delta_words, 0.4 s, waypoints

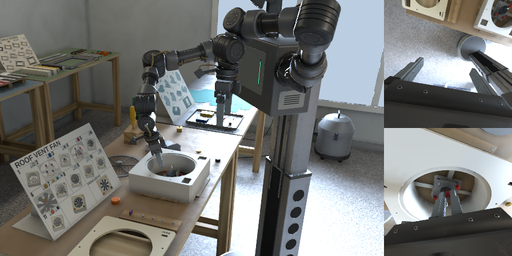R -111 789 1529, 27 96 6, -18 -1 98, 13. L 114 422 1153, 0 100 0, 28 0 96, 110. Base. Camera 878, 1 38 93, 100 -3 0

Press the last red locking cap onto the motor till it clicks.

R right 4 down 30 near 26 tipnear 1 ccw 11 close 13 L right 1 tipaway 0 B500500500
